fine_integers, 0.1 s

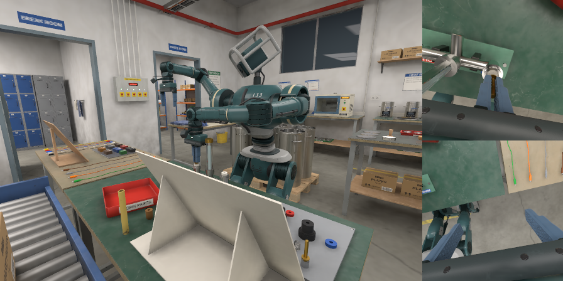R 285 -437 363, 0 0 -100, 0 -100 0, 110. L 391 -85 119, -1 -1 -100, 0 -100 1, 7. Base. Camera 984 591 395, -70 -68 -20, -70 72 -2
28536,-43681,36271,-31413,-4,-2,11000,39144,-8502,11917,31345,68,-97,701,0,0,0

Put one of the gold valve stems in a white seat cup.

28533,-43683,36274,-31415,-5,-4,11000,39144,-8502,11517,31339,68,-88,9,-5,16,1
